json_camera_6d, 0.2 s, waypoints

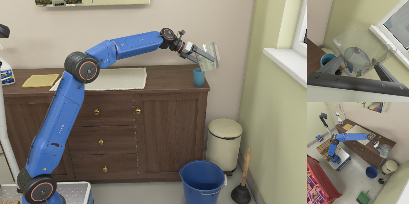R 301 -228 1486, 88 41 25, 29 -4 -96, 115. Camera 1492, -3 -88 -47
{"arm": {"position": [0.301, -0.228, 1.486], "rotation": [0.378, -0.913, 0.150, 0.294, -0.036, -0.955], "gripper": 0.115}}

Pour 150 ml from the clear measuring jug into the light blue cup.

{"arm": {"position": [0.321, -0.196, 1.476], "rotation": [0.366, -0.905, 0.216, 0.229, -0.137, -0.964], "gripper": 0.109}}
